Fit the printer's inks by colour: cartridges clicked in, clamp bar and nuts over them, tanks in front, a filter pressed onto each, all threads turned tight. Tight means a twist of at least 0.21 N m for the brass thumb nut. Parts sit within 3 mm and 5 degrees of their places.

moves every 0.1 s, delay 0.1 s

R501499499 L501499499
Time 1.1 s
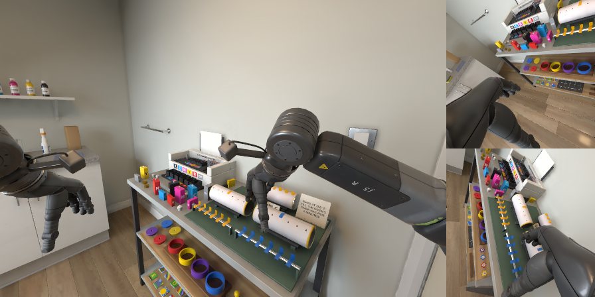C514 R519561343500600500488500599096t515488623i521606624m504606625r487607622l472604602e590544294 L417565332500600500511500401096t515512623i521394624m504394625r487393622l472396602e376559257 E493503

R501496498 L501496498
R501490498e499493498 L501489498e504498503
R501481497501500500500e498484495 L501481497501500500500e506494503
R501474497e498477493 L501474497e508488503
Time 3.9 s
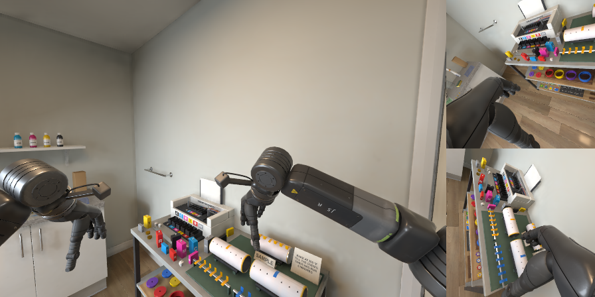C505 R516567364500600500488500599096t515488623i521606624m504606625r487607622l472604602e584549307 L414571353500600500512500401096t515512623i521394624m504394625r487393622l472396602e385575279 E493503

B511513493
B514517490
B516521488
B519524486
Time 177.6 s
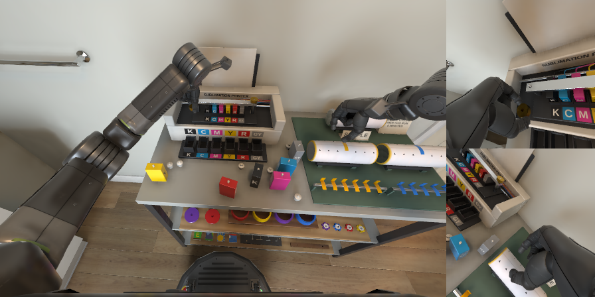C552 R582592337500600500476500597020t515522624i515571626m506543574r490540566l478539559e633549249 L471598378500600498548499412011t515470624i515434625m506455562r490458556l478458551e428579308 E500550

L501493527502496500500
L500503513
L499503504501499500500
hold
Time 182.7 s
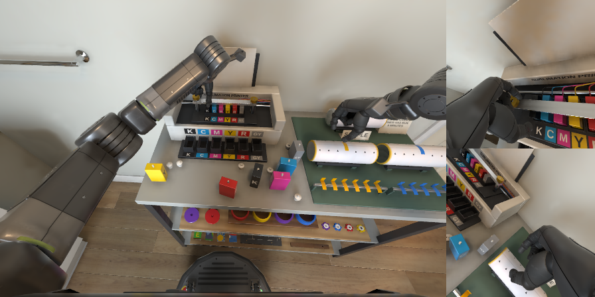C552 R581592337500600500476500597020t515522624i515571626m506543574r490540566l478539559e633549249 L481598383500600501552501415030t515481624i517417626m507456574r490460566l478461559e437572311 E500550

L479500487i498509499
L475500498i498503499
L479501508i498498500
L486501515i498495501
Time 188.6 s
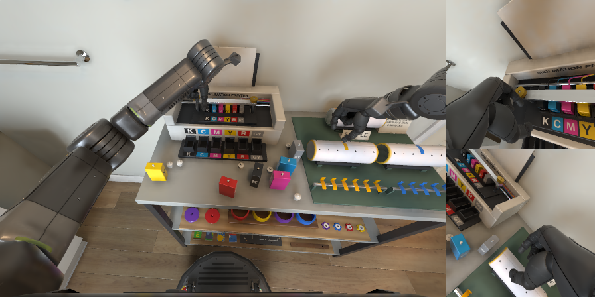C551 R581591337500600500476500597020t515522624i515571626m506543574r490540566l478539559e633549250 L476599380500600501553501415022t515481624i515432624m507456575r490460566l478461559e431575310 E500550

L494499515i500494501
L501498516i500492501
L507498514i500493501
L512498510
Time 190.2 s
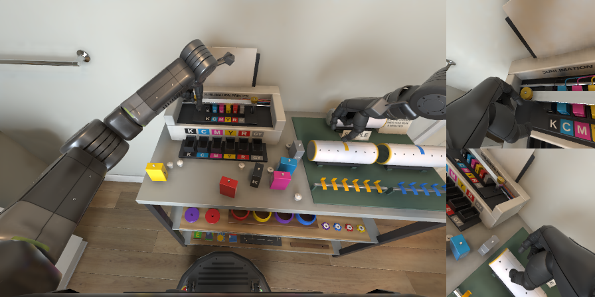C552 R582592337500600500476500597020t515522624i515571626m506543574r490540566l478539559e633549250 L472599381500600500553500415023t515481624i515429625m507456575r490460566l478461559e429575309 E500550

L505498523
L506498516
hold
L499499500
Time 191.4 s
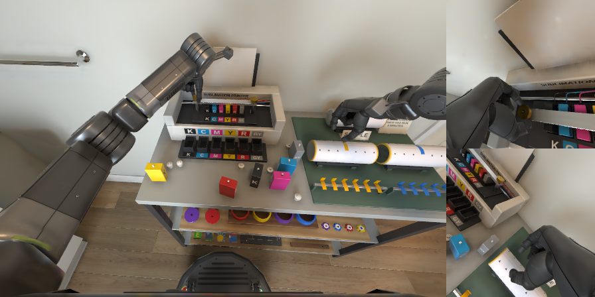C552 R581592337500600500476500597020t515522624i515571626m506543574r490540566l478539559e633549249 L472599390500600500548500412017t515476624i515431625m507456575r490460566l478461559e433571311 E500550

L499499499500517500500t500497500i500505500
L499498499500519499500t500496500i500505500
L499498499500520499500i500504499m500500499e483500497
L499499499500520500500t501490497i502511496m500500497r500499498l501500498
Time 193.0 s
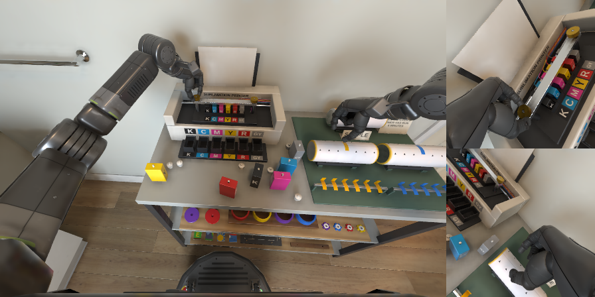C552 R582592337500600500476500597020t515522624i515571626m506543574r490540566l478539559e633549249 L473599390500600501445501416011t516471624i515436626m507456565r490459557l478459552e418573307 E500550

L499498498500509500500
L499498498500510500500
L499499498500515500500r500499499l500499499
L499498498500522500500
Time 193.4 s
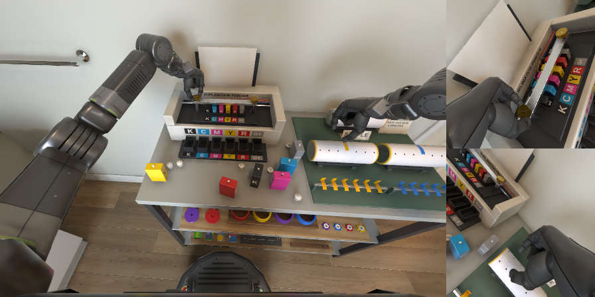C552 R582592337500600500476500597020t515522624i515571626m506543574r490540566l478539559e633549249 L473599390500600501435501424011t515471624i515436626m507455563r490458557l478459552e419572308 E500550

L498498498500526500500
L499498498500526500500
L499498498500520500500
L499498498500514500500
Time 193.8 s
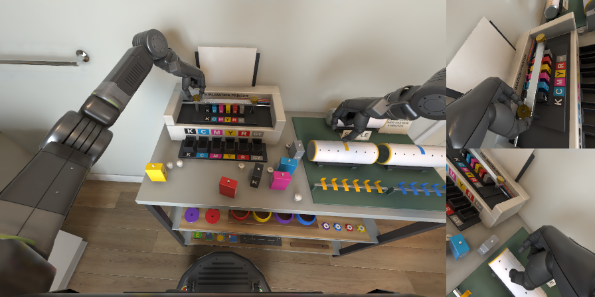C552 R582592337500600500476500597020t515522624i515571626m506543574r490540566l478539559e633549249 L473599390501600501415501447011t516471624i515436626m507455563r490458556l478458551e423569309 E500550

L499498498500510500500
L499498498500509500500
L498498498500509501500
L499499498500497500500
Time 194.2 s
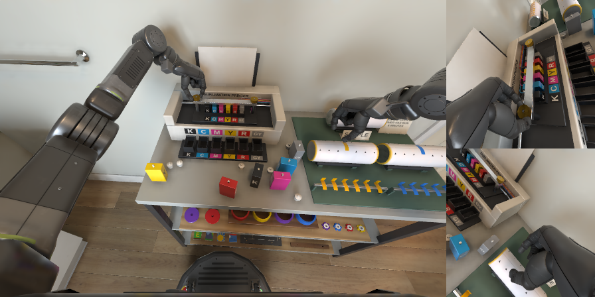C552 R582592337500600500476500597020t515522624i515571626m506543574r490540566l478539559e633549249 L473599390501600501408501461011t517471624i515436626m507455563r490458556l478458551e427565311 E500550

hold
hold
hold
hold
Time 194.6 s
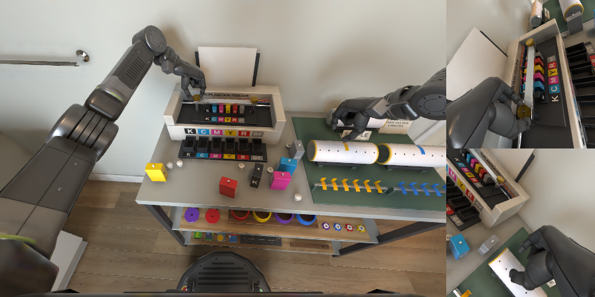C552 R582592337500600500476500597020t515522624i515571626m506543574r490540566l478539559e633549249 L473599390501600501409501459011t516471624i515436626m507455563r490458556l478458551e426566311 E500550

Lt499492498i501510497
Lt500499500i500499500
Lt500501500
Lt500502500i500499500
Lt500502500i500499500
Lt500503500i500498500
Li500497500
L499498499t500501500
Lm500501505r500500503l500502504
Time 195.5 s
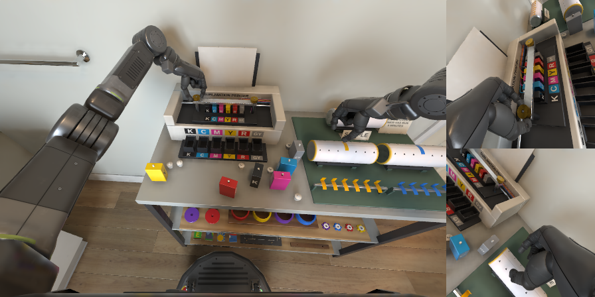C552 R582592337500600500476500597020t515522624i515571626m506543574r490540566l478539559e633549249 L473599390501600501409501459017t516475624i515432626m507455563r490458556l478458551e426566311 E500550

Lm500500506r500501504l500501503
Lm499500506r500502507l501502506
Lt499501500m499499504l500500503
Lr500500504l500500503
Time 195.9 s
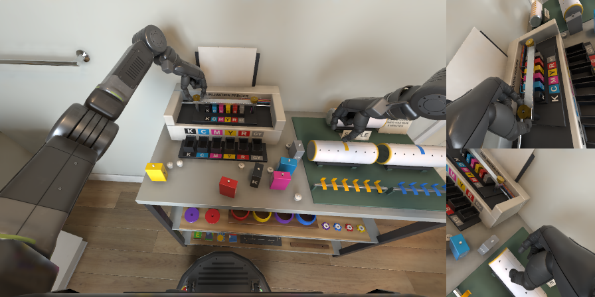C552 R582592337500600500476500597020t515522624i515571626m506543574r490540566l478539559e633549249 L473599390501600501409501459018t516475624i515430626m507455569r490459560l478460554e426566311 E500550

L500499498500500501500m500500502r500500502l500500502
L500499498499490501500m500500502r500500502
L500499499499472501500r500500502
L499500499500457500500m500500502r500500502l501500501
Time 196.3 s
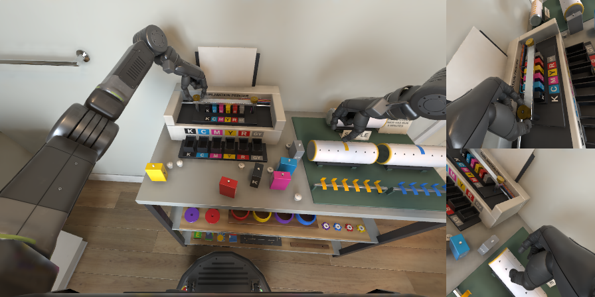C552 R582592337500600500476500597020t515522624i515571626m506543574r490540566l478539559e633549249 L473599390500600500410500456019t515476624i515430626m506455571r490460564l478460558e426567311 E500550

L499499498501451500500
L499498498501460499500
L500498499501478499500m500501501l500501501
hold
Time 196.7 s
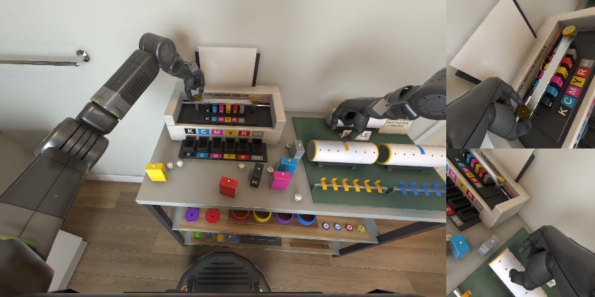C552 R582592337500600500476500597020t515522624i515571626m506543574r490540566l478539559e633549249 L473599390499600500449500414019t515476624i515430626m506455573r490460566l479460559e419573308 E500550

Lm500501501
hold
hold
hold
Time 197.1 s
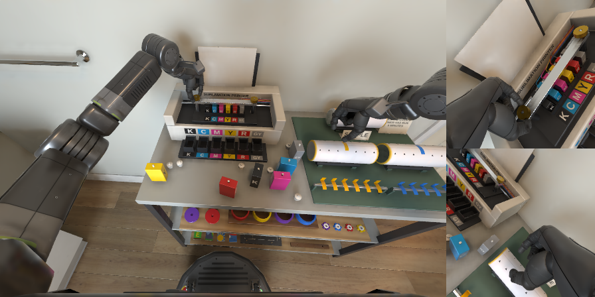C552 R582592337500600500476500597020t515522624i515571626m506543574r490540566l478539559e633549249 L473599390500600500454500411018t515476624i515430626m506457574r490460566l479461560e418573307 E500550

hold
L499498498
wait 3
Lt500496500i500508499
hold
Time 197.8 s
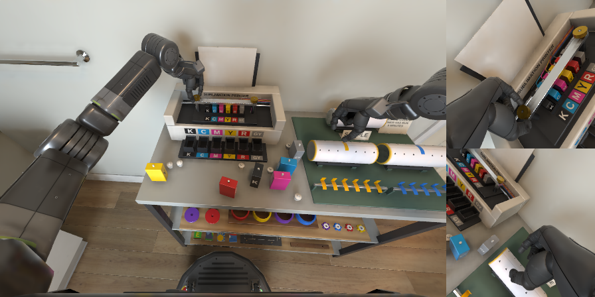C552 R582592337500600500476500597020t515522624i515571626m506543574r490540566l478539559e633549249 L473599390500600500454500411018t515476624i515430626m506457574r490460566l479461560e418573307 E500550

Lt500496500
Lt500496500i500501499
Lt501492498i502510497r500500499
Lt503474491i505528489m500500498r500500497l500499498
Lt505460480i509542478m500500497l501500497
Lt506456476i510546473m500500497r500500497
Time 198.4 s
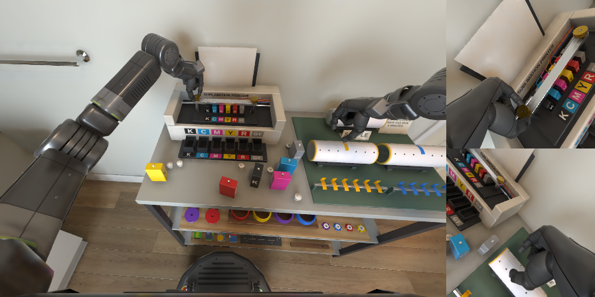C552 R582592337500600500476500597020t515522624i515571626m506543574r490540566l478539559e633549249 L473599390500600500454500411010t516471624i515435625m506457573r490460565l478461559e418573307 E500550

Lm500500497r500500497l501499497
Lm500500497r500500497l501499498
Lt504458477m500500497r500500497l500500498
Lt504459477i510546472m500500497r500500497l500500498
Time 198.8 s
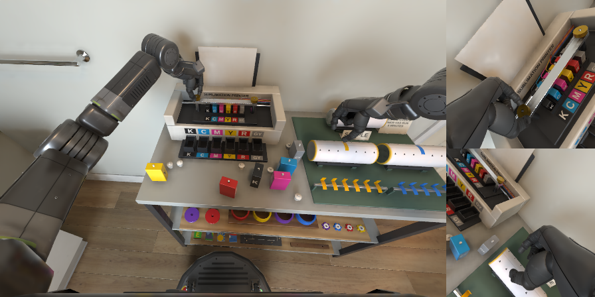C552 R582592337500600500476500597020t515522624i515571626m506543574r490540566l478539559e633549249 L473599390500600501454500411008t517469623i515434625m506456569r490460561l479460555e418573307 E500550

hold
L500498499499501500500m500500497r500499497l500499498
L500498499499505500500
L500498499500510500500m500500497l500499498
L500498499500513499500
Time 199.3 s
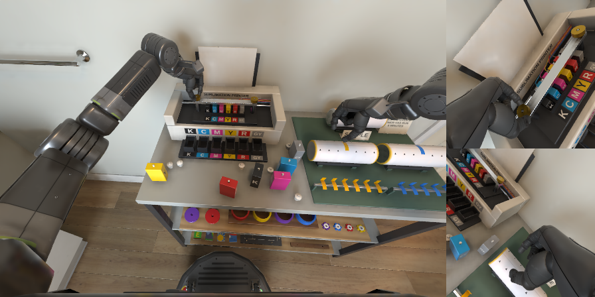C552 R582592337500600500476500597020t515522624i515571626m506543574r490540566l478539559e633549249 L473599390499600500451499413009t517469623i515434625m507456565r490459557l479459553e419573307 E500550

L500498499500513499500t503459477m500499498r499499499
L501498499500514500500
L501498499500514500500
L501498499500514500500r500499499l500499499
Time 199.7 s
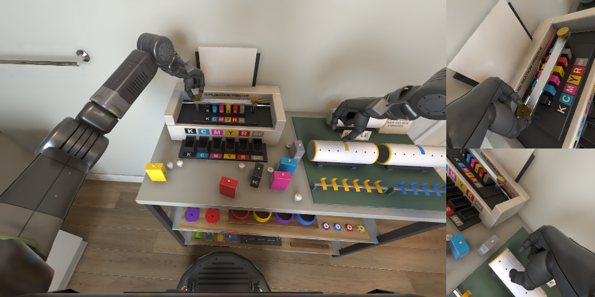C552 R582592337500600500476500597020t515522624i515571626m506543574r490540566l478539559e633549249 L473599390499600500437500422009t518469623i515434625m507455563r490458557l478459551e419572308 E500550

L501498499500513500500
L501498499500510500500
L501498499500508499500
L501498498500506499500
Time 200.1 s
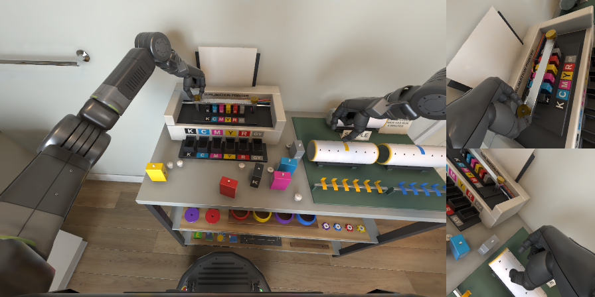C552 R582592337500600500476500597020t515522624i515571626m506543574r490540566l478539559e633549249 L473599390499600500427499432009t519469623i515434625m507455563r490457556l478458551e421571309 E500550

L501498498500505500500t500459477
L502498498500505500500
L501498499500505500500
L500498499500505500500
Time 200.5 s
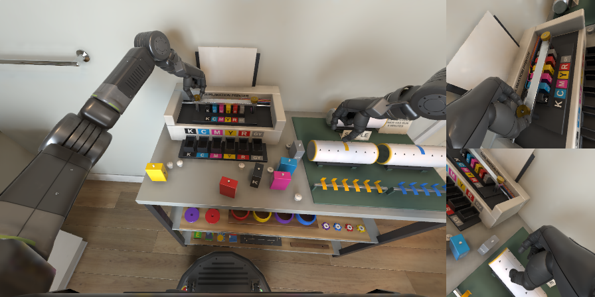C552 R582592337500600500476500597020t515522624i515571626m506543574r490540566l478539559e633549249 L474599389500600500422500437008t518468623i516436624m507455563r490457556l478458551e421570309 E500550

L497498502501505500500i509543474
L497498502501505500500
L497498502500504500500
L498498502500504500500
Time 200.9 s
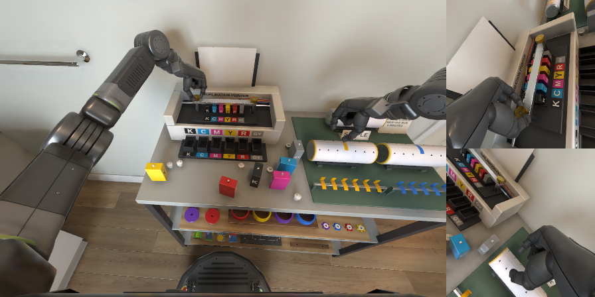C551 R582592337500600500476500597020t515522624i515571626m506543574r490540566l478539559e633549250 L473599390500600500418500443006t518467623i516437624m507455563r490457556l478458551e422570310 E500550

L498498502500505500500t500460478
L497498502501507500500
L497498502501510500500
L497498503501512500500
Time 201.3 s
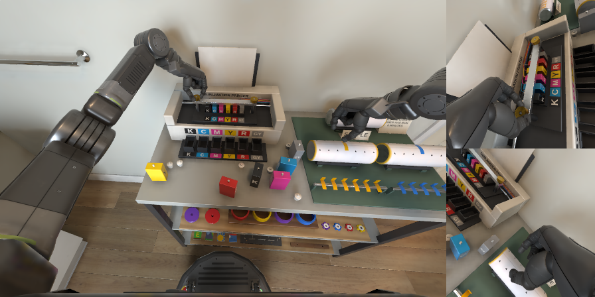C551 R582592337500600500476500597020t515522624i515571626m506543574r490540566l478539559e633549250 L474599389500600500414500449006t519467623i515437624m507455563r490457556l478458551e424569310 E500550

L497498503500513500500
L498498502500513500500t497461478
L498498502500513500500
L498498502501509500500
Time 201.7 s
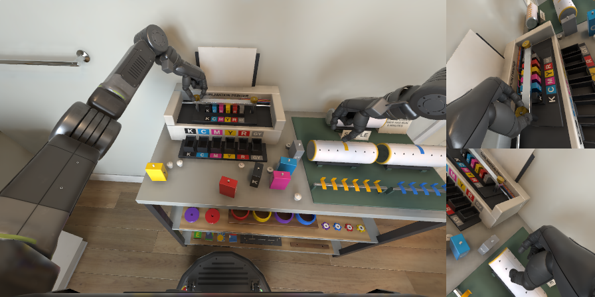C551 R582592337500600500476500597020t515522624i515571626m506543574r490540566l478539559e633549250 L473599390500600499407500464006t521467623i515437624m507455563r490457556l478458551e428565312 E500550

hold
Lt493461478i509544474
hold
hold
L498498502500507500500
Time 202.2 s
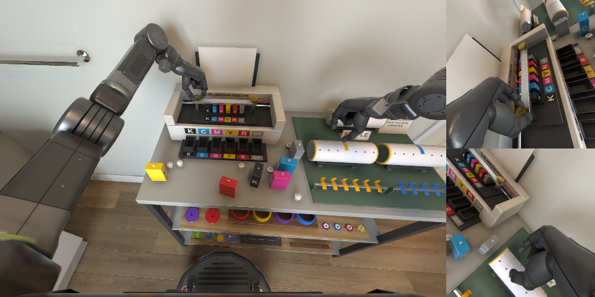C551 R582592337500600500476500597020t515522624i515571626m506543574r490540566l478539559e633549250 L473599390500600500405500469005t522466623i515437624m507455563r490457556l478458551e430564313 E500550

L498498502500514500500
L498498502500512500500t492462478i509545472
Lt499462477i509543475
Lt500465479i507533478
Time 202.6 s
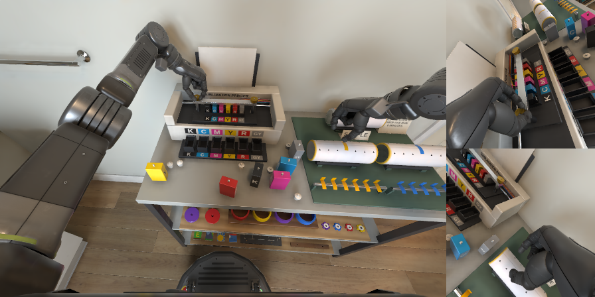C551 R582592337500600500476500597020t515522624i515571626m506543574r490540566l478539559e633549250 L474599389500600498402500482000t522462622i518445622m507455563r490457556l478458551e437558315 E500550

L491499506501500501500t499475485i507533478
Lr500499500
Lt491511507i498488504m500501511r500502510l501503509
Lt490510507
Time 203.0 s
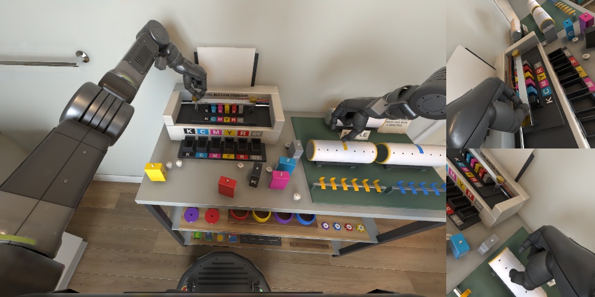C551 R581592337500600500476500597020t515522624i515571626m506543574r490540566l478539559e632549250 L474598389500600499401500483000t525450617i517448622m507455563r490457556l478458551e437556314 E500550

Lt490508506r500502509
L500501501500500500500t490508505
Lt490508504i500503500
Lt492491495i503522492m500500498r500500498l500500498
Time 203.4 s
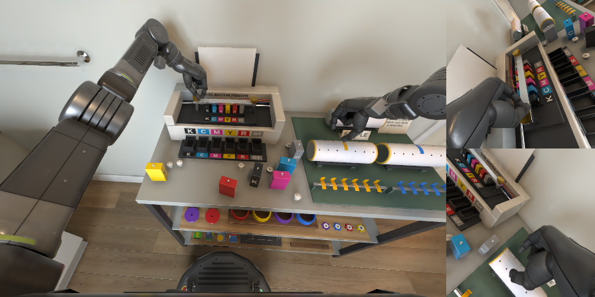C551 R581592337500600500476500597020t515522624i515571626m506543574r490540566l478539559e633549250 L474597390500600500401500483000t525449621i516437625m507457574r490460566l479461559e438556315 E500550

Lt496472482i507537480m500500497r500500497
Lt498464474i509540473m500500497l501500497
Lt497470479i507533478m500500497r500500497l501499497
Lt495477485i506528483m500500497r500500497
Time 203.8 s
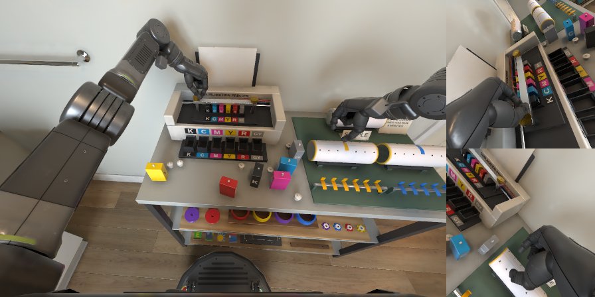C552 R582592337500600500476500597020t515522624i515571626m506543574r490540566l478539559e633549250 L475598389501600500401501484000t526446619i517447622m507456571r490460564l479461557e438556314 E500550

L498498498500500500500t494487491i505523485m500500497l500500498
Lt494487491i504522485m500500497r500500497l500500498
L497498498t494487490i504522484m500500497l500500498
Lt495486489m500500497r500499497l500499498
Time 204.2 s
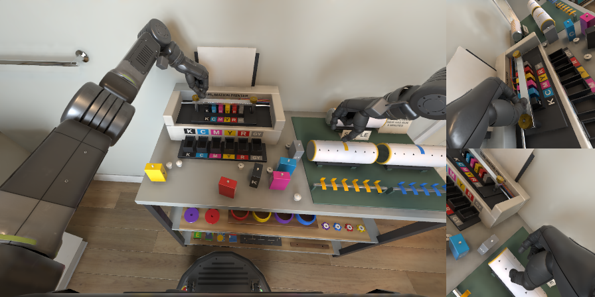C552 R581592337500600500476500597020t515522624i515571626m506543574r490540566l478539559e633549249 L476598389501600500401501484000t528439615i518452620m507456568r490460560l479460555e438556314 E500550

Li503522483l500499498
L499499499500500500500t495485489i503522483m500499498
Lt496485489i503521482r500499499l500499499
Li502519484m500499498l500499499
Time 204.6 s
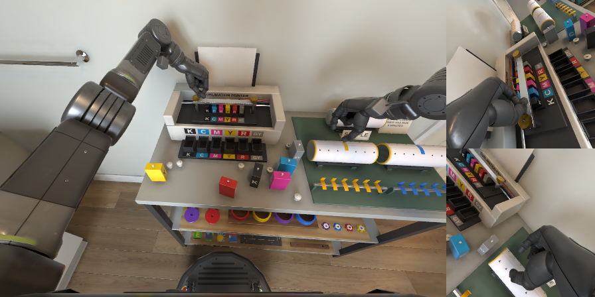C552 R581592337500600500476500597020t515522624i515571626m506543574r490540566l478539559e633549249 L476598389501600500401501484000t529439614i519455617m507456565r490459558l479459552e439556314 E500550

Li501518484r499499499
Lt497486491i500517485
L494500499500499501500t496492496i498511490m500500501r500499500l500500501
L487502500500498501500t493512507i495494500m500501505r500500503l501502504
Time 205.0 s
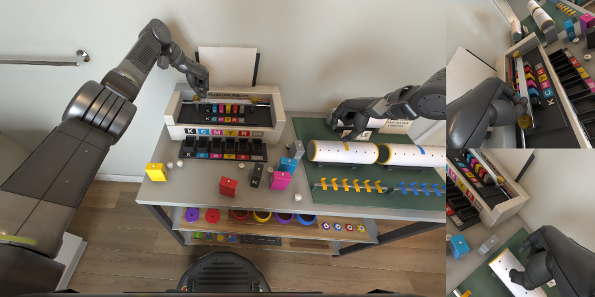C552 R582592337500600500476500597020t515522624i515571626m506543574r490540566l478539559e633549249 L477598389501600500401501484000t531438613i520456615m507455563r490458557l478458551e439556314 E500550

L486502501t489536514i492476506m499501509r500501504l501502506
L492501500t488541514i491472507m499499507r500502508l501502507
Lt491539511i493474507m500499504
Lt489537507m500500502r500501505
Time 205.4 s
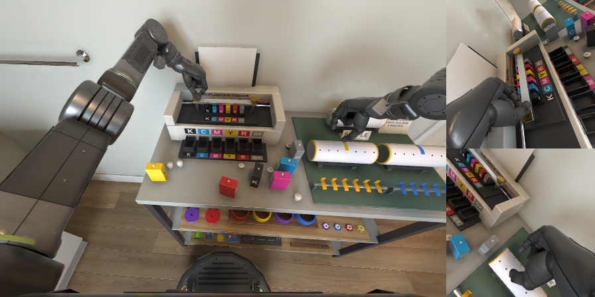C552 R582592337500600500476500597020t515522624i515571626m506543574r490540566l478539559e633549249 L474597390501600500401501483000t529449620i516438620m506456570r490459561l479460557e439555314 E500550

L490505500500499502500t487538503m500500502
Lt483528499i498501500m500501503
Lt493504498m500500501
Lt500492499i499503501m500501501
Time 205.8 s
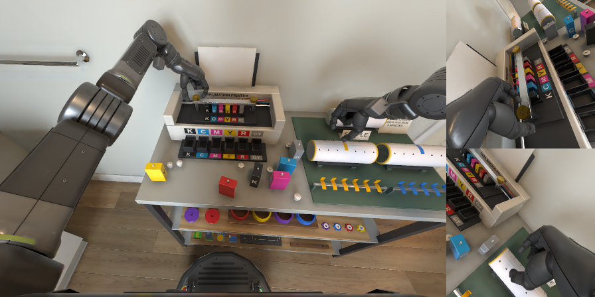C552 R581592337500600500476500597020t515522624i515571626m506543574r490540566l478539559e633549250 L472599390499600500402499482032t516487626i514424623m506456573r490460566l479461559e437557314 E500550

Lt502489500i499503501
L501498498t502492500
hold
Lt500497500
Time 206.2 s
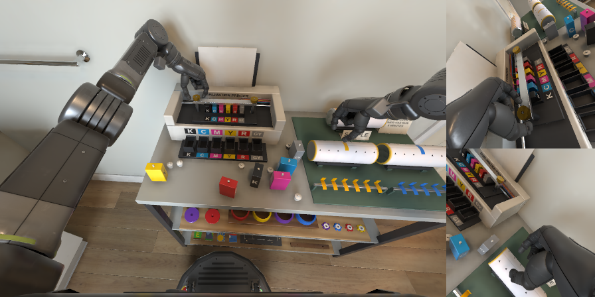C552 R582592337500600500476500597020t515522624i515571626m506543574r490540566l478539559e633549249 L473598390499600500402499482023t515479625i514427624m506457574r490460566l479461559e437556314 E500550

hold
hold
hold
Lt500500499
hold
